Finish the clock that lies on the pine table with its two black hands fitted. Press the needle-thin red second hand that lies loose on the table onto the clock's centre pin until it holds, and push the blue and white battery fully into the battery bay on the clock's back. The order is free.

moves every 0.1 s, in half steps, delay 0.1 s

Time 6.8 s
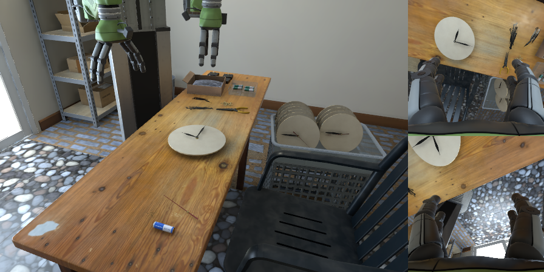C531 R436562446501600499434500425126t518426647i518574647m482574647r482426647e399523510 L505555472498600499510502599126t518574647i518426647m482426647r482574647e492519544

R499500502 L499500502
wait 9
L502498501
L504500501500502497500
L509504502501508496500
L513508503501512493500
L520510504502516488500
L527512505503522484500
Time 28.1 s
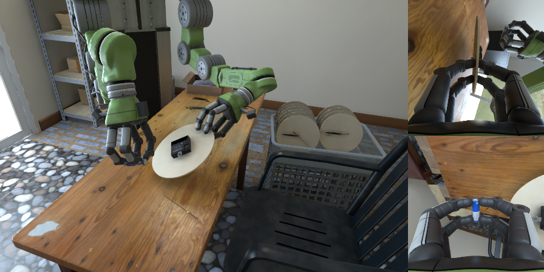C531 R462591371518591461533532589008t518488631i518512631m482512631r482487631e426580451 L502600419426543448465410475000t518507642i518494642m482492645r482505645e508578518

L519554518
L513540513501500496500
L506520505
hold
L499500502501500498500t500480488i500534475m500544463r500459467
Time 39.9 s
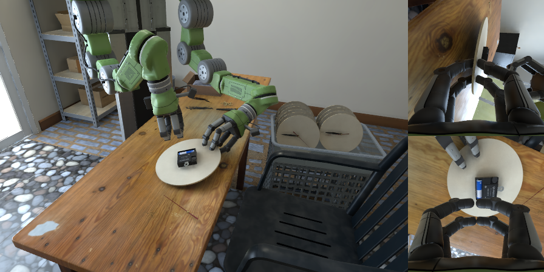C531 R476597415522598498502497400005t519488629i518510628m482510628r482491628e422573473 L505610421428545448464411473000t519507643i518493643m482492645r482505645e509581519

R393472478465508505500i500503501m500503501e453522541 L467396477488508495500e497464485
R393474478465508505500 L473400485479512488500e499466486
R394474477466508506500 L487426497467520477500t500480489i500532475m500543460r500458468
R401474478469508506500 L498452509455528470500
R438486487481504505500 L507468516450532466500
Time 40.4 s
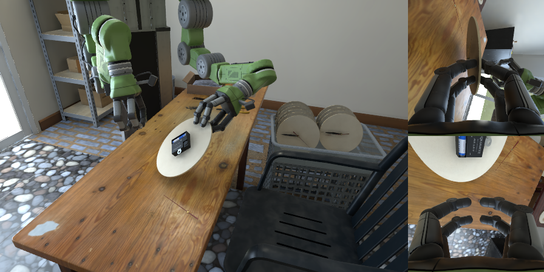C531 R448589408518593467496467406013t519485631i518514631m482515631r482486631e411581483 L499587418427544448451413495000t518509644i518495642m482494644r482507646e508575517

R477496496492502504500 L508472522449532465500
L509474526447532466500
R499498502 L510478529449532468500
L511480533450532466500
L510482537449532465500t500479488m500542462r500457467
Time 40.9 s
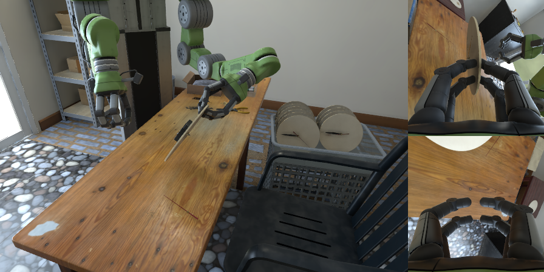C531 R443588407516591461495461408013t519485631i518514631m482515631r482486631e410582484 L502581424425543449434442548000t518509644i518495642m482494644r482507646e509576519

L512484539447534466500
L512488539449534468500
L515492541449534468500
L514496543449534468500
L514500543449534468500
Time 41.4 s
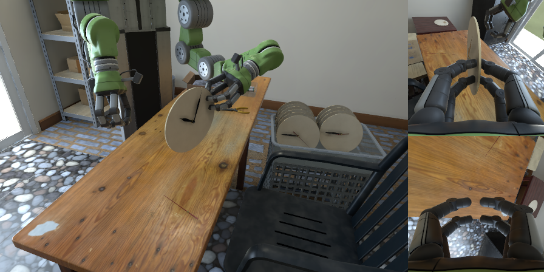C531 R442588407516591461495462408013t519485631i518514631m482515631r482486631e410582484 L506578434424543451444495583000t518509644i518495642m482494644r482506646e510579523

L512504541449534468500
L514506540448534469500t500479487i500531476r500457466
L514510540448534469500
L510514537448534469500
L510516535448534469500
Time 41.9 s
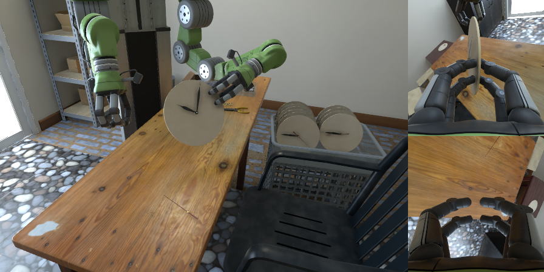C531 R442588407516591461495462408013t519485631i518514631m482515631r482486631e410582484 L509580446422543454481553582000t518508644i518495642m482494644r482506646e509582527

L510518532448534469500
L510522529446532471500
L506524524446532471500
L505524519446532471500m500542463
L504526514446532471500e498508506
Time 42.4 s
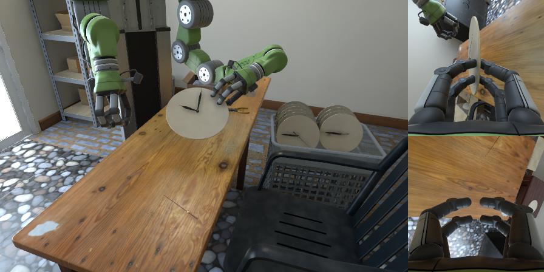C531 R442588407516591461495461408013t519485631i518514631m482515631r482486631e410582484 L512586453421543456521586546000t518508644i518495642m482494644r482506646e509587530

R499500502 L504526511449530470500e495498506
L501516508469518482500e496494505
L499504504e499498502
L499500502497500500500e501500498
Le501500498
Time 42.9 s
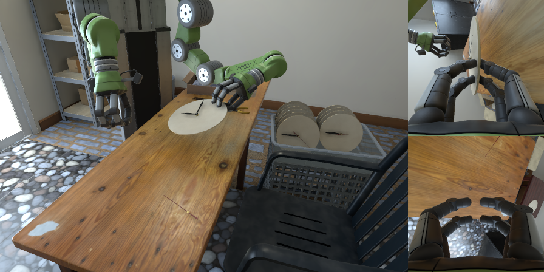C531 R442588407516591461495461408013t519485631i518514631m482515631r482486631e410582485 L512590454421543457538590521000t518508644i518495642m482494644r482506646e508587531

L499498502t500479487i500531477m500542464r500457465
R503500497499496502500 L499500502501500498500
R520506483499472510500 L497520500506500490500
R539514465499448520500 L497542500511500481500
R548516454497434526500 L497554500515500476500
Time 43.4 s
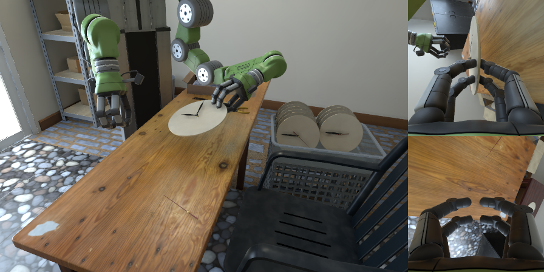C531 R447589403516592464515462409013t519485631i518514631m482515631r482486631e412580481 L512595454424550459544586524000t518508644i518495642m482493644r482506646e507587531

R551516454497432526500 L497554500513500475500t500483491i500524485m500534476r500465476
R550516456497432526500 L496548502508500484500t500494498i500509496m500513494r500486494
R552516457498432524500 L496540502t500501500i500500501m500500501r500500501
R550516456498430522500 L497538500501500496500t500501500i500499500m500499500r500501500
R550516456496430520500 L497536500504500493500t500501499i500498499m500499499r500501499
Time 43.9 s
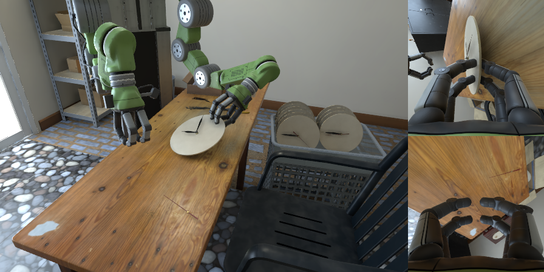C531 R459594392514595472568470433013t519485631i518514631m482515631r482486631e421573468 L512607454431562462554579530001t518511645i518494643m482492645r482508647e505592531

R550516456497430519500 L494534501507500488500t500501499i500498499m500498499r500501498
R550516456497430519500 L494530501508500484500t500505500i500493501m500493500r500505499
R548516454497430519500 L503522503510500482500t500513501i500484503m500485501r500515499
R551516454499428517500 L514514509507500485500t500514502i500481504m500486502r500517499
R551516454498428514500 L524504515505500491500t500508501i500489503m500491501r500515499
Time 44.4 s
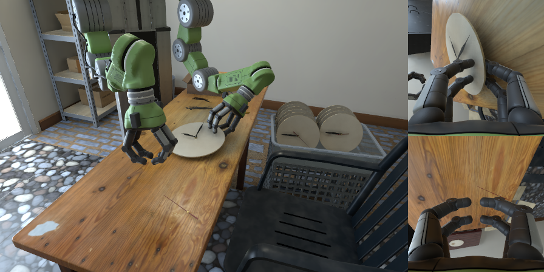C531 R472599380512597480598486489013t519485631i518514631m482515631r482486631e430564454 L512615454439572467563569535020t518520645i518484644m482482645r482518646e504594531

R550516456500428513500 L529496519t500502501i500496502m500496501r500505500
R550516456498428512500 L529486519i500500501r500499501
R550516456499430510500 L527476517t500495499i500508498m500508498r500491499
R546516460499436510500 L530458514500500497500t500485495i500521493m500521493r500479494
R542512462498440509500 L535442514t500499500i500500501m500500501r500500501
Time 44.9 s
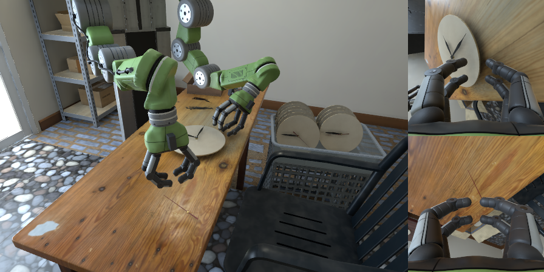C531 R487604367510599489583498555013t519485631i518514631m482515631r482486631e441549440 L521611458442574468565567536020t518520645i518483644m482484644r482519645e506587531

R532514472498454506500e531466460 L538434501498496493500t500504502i500493503m500492503r500505502
R516520487499476502500e515504479 L543434476498490483500i500488504m500487504e522450477
R503526497e504526495 L545436452498488475500i500494501e515474482
R497520500 L544438438496486471500
R496514502 L545444433497484469500t500504500i500495500m500496500r500504500
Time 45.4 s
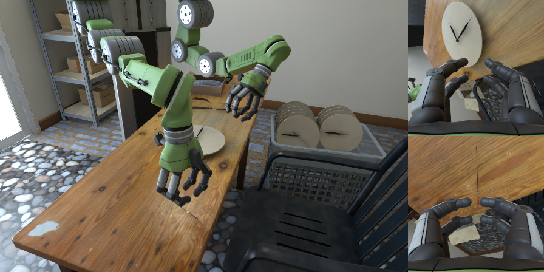C531 R491609363509599491569500572013t519485631i518514631m482515631r482486631e445548435 L532596452454581463571558540031t518523647i518477647m482476647r482524646e511575525

R499504502 L546444432496482468500t500510500i500490500m500491500r500509500
L545446433494482469500t500515500i500486500m500486500r500514500
L545446433494484469500t500514500i500486500m500486500r500514500
L536454444496486473500
L517474470497492485500
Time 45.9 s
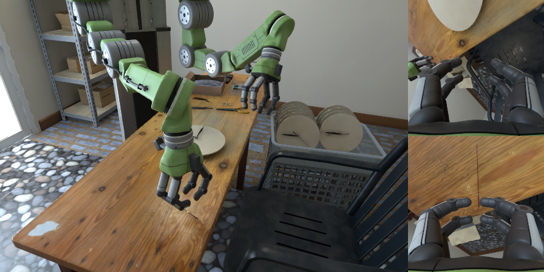C531 R491611363509599491570500572013t519485631i518514631m482515631r482486631e444548435 L545582434483588456578539549061t518539647i518462647m482462647r482538647e517571511

L504492493
hold
hold
hold
hold
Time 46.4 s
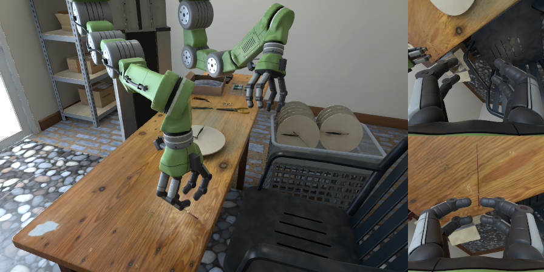C531 R491611363509599491570500572013t519485631i518514631m482515631r482486631e444548435 L547581432488589455578536550066t518541647i518459647m482460647r482541647e517571510

R496498505
hold
hold
hold
R498520512502498501500
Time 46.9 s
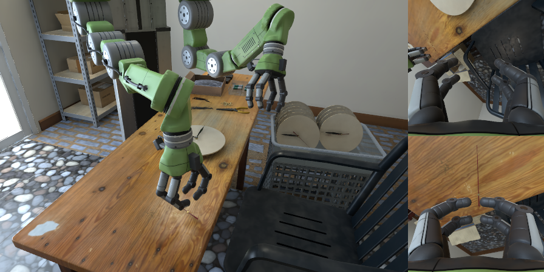C531 R491611363509599491570500572013t519485631i518514631m482515631r482486631e444549435 L547581432488588455578536550066t518541647i518459647m482460647r482541647e517571510

R499542517503496503500
R497550516503496503500
R498540509502498504500
R499532504
R500524503502500501500
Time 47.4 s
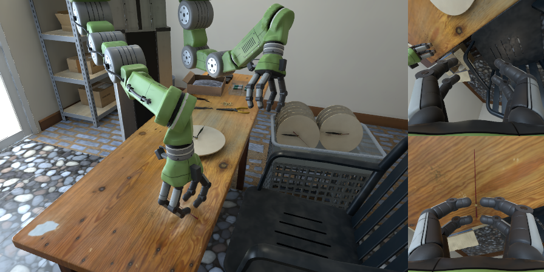C531 R491621365507600493568500573013t519485631i518514631m482515631r482486631e446551435 L547581432488589455578536550066t518541647i518459647m482460647r482541647e517571510

R497512503e504476493
R496502505e503484497
R496498505e501496498
Re501502498
hold
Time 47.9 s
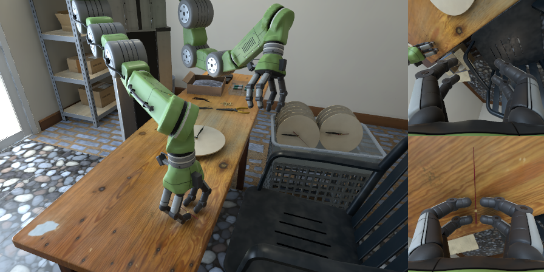C531 R491623365506600494568500573013t519486631i518514631m482515631r482486631e446548434 L547581432488588455578536550066t518541647i518459647m482460647r482541647e517571511

hold
hold
hold
Rt500500499
hold
hold
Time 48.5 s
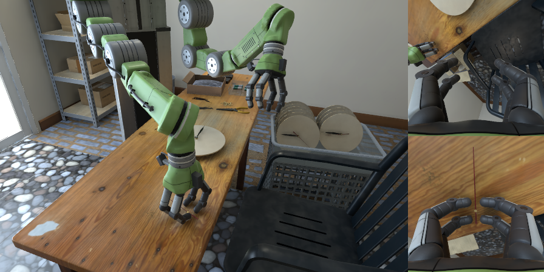C531 R491624365506600494568500573013t519486630i518514631m482515631r482486631e446548434 L547581432488588455578536550066t518541647i518459647m482460647r482541647e517571511

hold
R495496506t500500501e500510500
R495496506500498500500t500502501i500497500m500497500r500503500e496514505
R496496505t500505500i500495500m500495500r500505500e497508503
Rt500505500m500495500r500505500e500500500
Rt500504500i500495500m500495500r500505500
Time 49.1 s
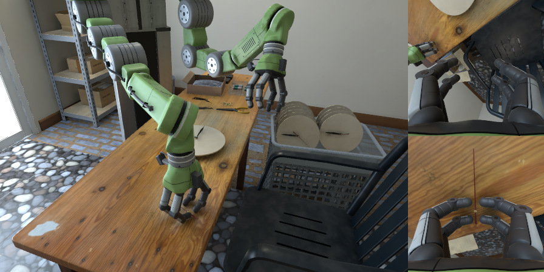C531 R491623366506600494567500574007t519489631i518511631m482512631r482489631e446550434 L547581432488589455578536550066t518541647i518459647m482460647r482541647e517571511

Rt500504500i500495500m500495500r500505500
Ri500495500m500495500r500505500
Rt500504500i500496500m500496500
Rt500501499i500498498m500497498r500503498
Rt500502498i500495497m500494496r500506496
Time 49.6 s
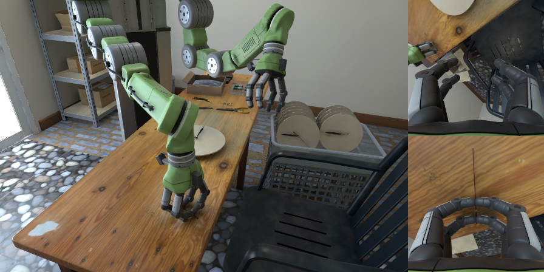C531 R491623366506600494567500574000t519494631i518506631m482507631r482493632e446550434 L547581432488588455578536550066t518541647i518459647m482460647r482541647e517571511

R496494505i500495496
R496488505t500502499m500494497r500506497
R494480508i500495498
R491476511
R492482509
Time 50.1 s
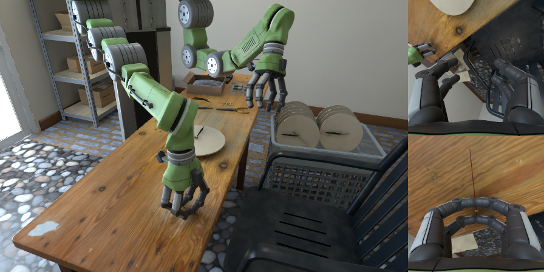C531 R491621366506600494567500574000t519494630i518505630m482506630r482494631e445552436 L547581432488588455578536550066t518541647i518459647m482460647r482541647e517571511

hold
hold
hold
hold
hold
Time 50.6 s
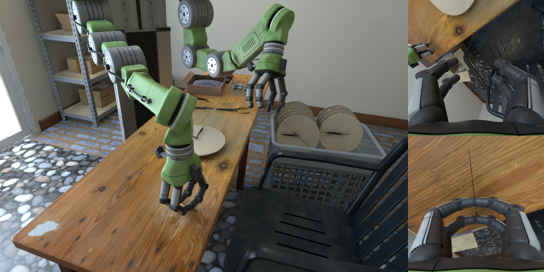C531 R490619367506600494567500574000t519494630i518504631m482506630r482494631e445552436 L547581432488588455578536550066t518541647i518459647m482460647r482541647e517571511

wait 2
R498488509
R497476519
R500464547
R501458577
R503462593502502501500
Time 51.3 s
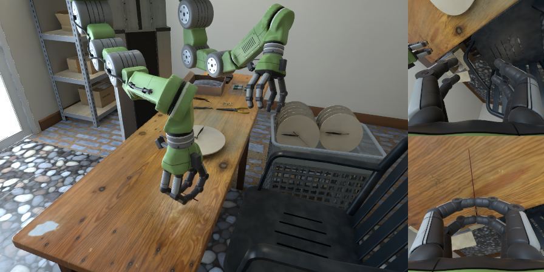C531 R491613375507600494567500574000t519494630i518504631m482506630r482494631e443559443 L547581432488589455578536550066t518541647i518459647m482460647r482541647e517571511

R503472599
R503488602505500504500
R503498602
R503502602505500504500
R502504603506500505500
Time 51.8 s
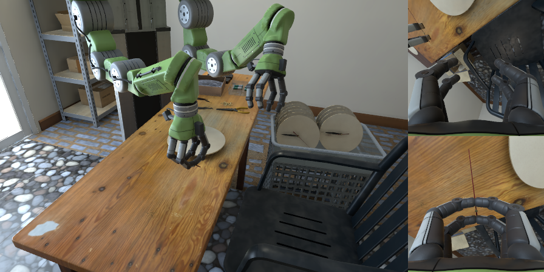C531 R492609401505600495568500573000t519494630i518504631m482506630r482494631e440568461 L547581432488589455578536550066t518541647i518459647m482460647r482541647e517571510

R502504603
R503504602505500504500
R503502602506500505500
R503504602
R502508601505500504500
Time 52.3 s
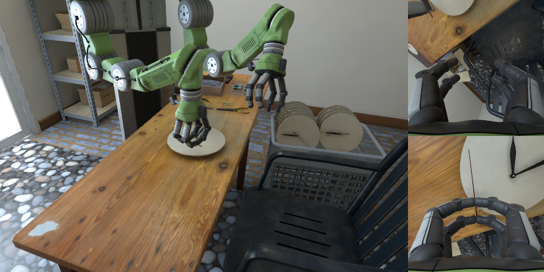C531 R493610428502600498568500573000t519494630i518504631m482506630r482494631e435573476 L547581432488589455578536550066t518541647i518459647m482460647r482541647e517571510

R501514595505500504500
R501518574
R500520550
R499514526502500501500
hold
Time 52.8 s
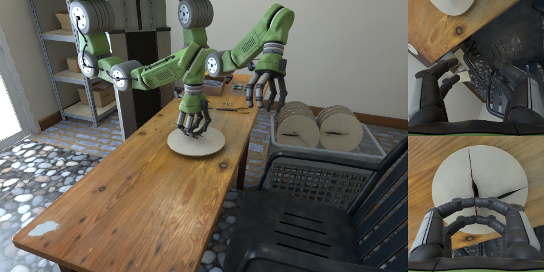C531 R493614445500600499568500573000t519494630i518504631m482506630r482494631e432577485 L547581432488588455578536550066t518541647i518459647m482460647r482541647e517571510

R499500502
hold
hold
hold
hold
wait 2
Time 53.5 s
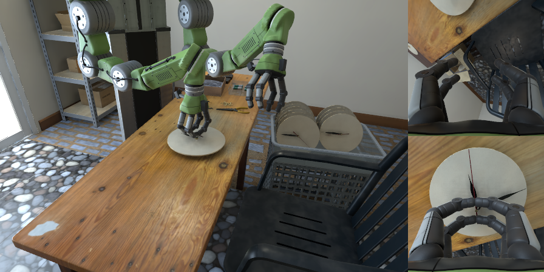C531 R493614445500600500568500573000t519494630i518504631m482506630r482494631e432576484 L547581432488588455578536550066t518541647i518459647m482460647r482541647e517571510

R500500500
hold
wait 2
R500500503
R502502504
R502502504
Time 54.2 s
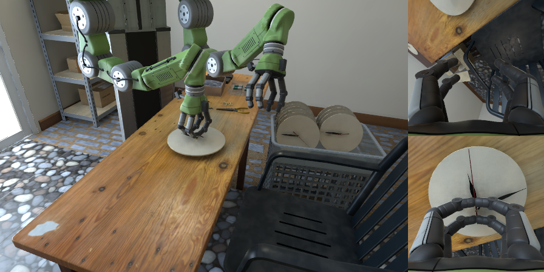C531 R494614445500600500568500573000t519494630i518504631m482506630r482494631e432577484 L547581432488588455578536550066t518541647i518459647m482460647r482541647e517571510

R502502501
R500502500
R500502500
R499502502
R499502502
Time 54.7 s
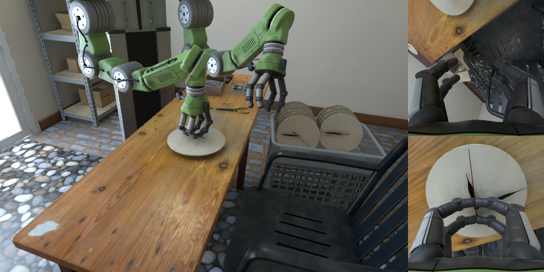C531 R495615445500600500568500573000t519494630i518504631m482506630r482494631e433577484 L547581432488588455578536550066t518541647i518459647m482460647r482541647e517571510

R497502500
R497502500
R497504500
hold
hold
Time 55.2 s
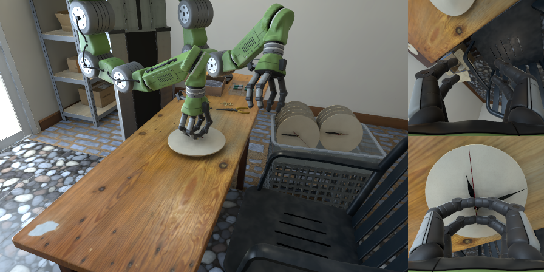C531 R495615445500600500568500573000t519494630i518504631m482506630r482494631e433578484 L547581432488588455578536550066t518541647i518459647m482460647r482541647e517571510

hold
hold
R499502502
R500500500
hold
